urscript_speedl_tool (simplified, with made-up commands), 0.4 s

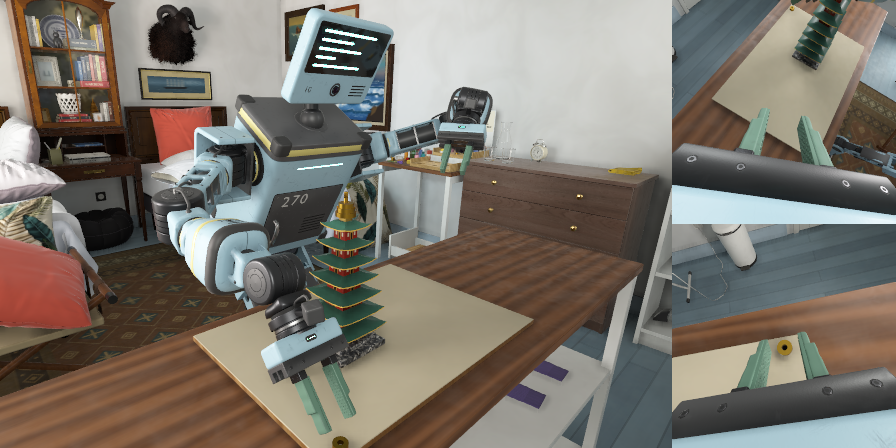R 6 416 473, 44 75 -49, -73 -1 -68, 35. L 290 163 1028, -32 74 -59, -88 0 47, 37. Base. Camera 477, 1 29 96, 100 -2 0

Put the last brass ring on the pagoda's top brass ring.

right: speedl(in_tool([-0.017, -0.008, 0.050, 0.01, 0.00, -0.02]), a=5)
right: rq_move(174)
left: speedl(in_tool([0.000, 0.000, 0.000, 0.00, 0.00, 0.00]), a=5)
left: rq_move(170)
set_base([0.000, 0.000, 0.000])
